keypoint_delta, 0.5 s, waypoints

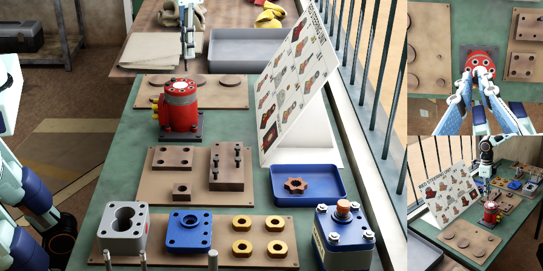R -49 488 1169, 0 100 0, 26 0 -97, 12. Base. Camera 1527, -1 53 85, 100 2 0

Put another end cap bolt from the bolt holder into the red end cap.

R493501519500499496500499505 B500500500
